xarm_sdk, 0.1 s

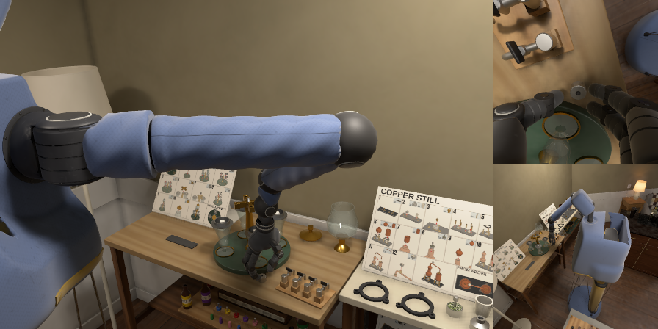R 603 -429 44, 9 12 -99, -77 64 1, 35, tips 0 -30 177, 15 28 178, -15 28 178. Base. Camera -540 -864 891, 87 36 -35, 36 -93 -6
arm.set_servo_cartesian([602.5, -429.5, 44.0, 179.7, 8.6, -130.0])
arm.set_gripper_position(196)
arm.move_thumb(0.0, -29.7, 176.8)
arm.move_index(15.2, 27.9, 178.2)
arm.move_middle(-15.2, 28.0, 178.3)
base.move(0.0, 0.0, 0.0)

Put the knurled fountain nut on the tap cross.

arm.set_servo_cartesian([602.3, -428.9, 27.3, 179.9, 9.0, -129.9])
arm.set_gripper_position(197)
arm.move_thumb(0.0, -29.3, 177.0)
arm.move_index(15.2, 27.7, 178.3)
arm.move_middle(-15.2, 28.0, 178.4)
